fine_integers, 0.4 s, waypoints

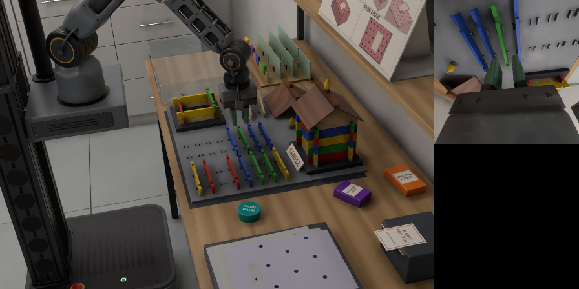R 487 -233 82, 0 0 -100, -100 -2 0, 22. Base. Camera 224 -1614 890, 12 84 -53, 98 -18 -7
48709,-23255,8194,-22348,22013,-1,2230,0,0,0

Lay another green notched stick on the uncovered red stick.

49215,-24724,6630,-22352,22037,-127,2230,24,0,1
